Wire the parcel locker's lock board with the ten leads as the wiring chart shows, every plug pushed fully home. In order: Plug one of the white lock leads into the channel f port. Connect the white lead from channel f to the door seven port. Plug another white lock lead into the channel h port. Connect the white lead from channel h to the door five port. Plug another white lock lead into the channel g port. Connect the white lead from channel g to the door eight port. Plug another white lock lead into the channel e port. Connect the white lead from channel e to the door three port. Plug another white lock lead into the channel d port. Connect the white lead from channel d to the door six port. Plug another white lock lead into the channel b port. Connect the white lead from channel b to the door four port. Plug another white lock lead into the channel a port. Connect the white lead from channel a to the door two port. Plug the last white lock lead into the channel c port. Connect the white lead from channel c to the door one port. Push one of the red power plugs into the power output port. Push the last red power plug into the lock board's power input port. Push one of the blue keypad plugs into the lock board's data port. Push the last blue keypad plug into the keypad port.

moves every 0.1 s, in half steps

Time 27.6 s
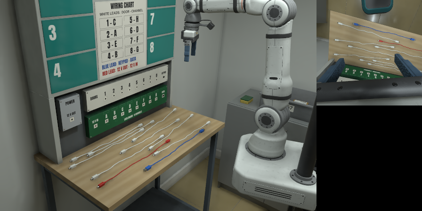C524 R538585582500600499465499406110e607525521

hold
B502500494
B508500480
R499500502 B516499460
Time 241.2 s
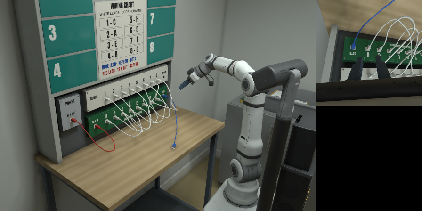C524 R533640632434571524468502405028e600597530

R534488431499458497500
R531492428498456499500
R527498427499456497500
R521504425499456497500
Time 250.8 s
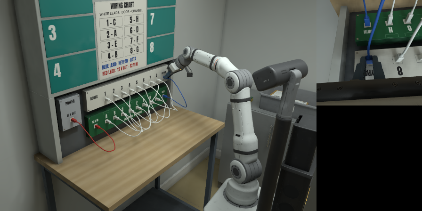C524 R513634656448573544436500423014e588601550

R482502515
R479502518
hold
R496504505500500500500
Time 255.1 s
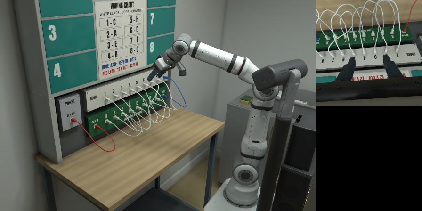C524 R496606568451577541436500423060e607597522

hold
hold
hold
hold
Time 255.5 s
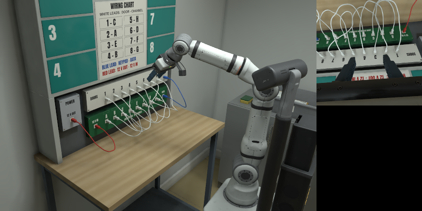C524 R496606568451577541436500423060e607597522

done
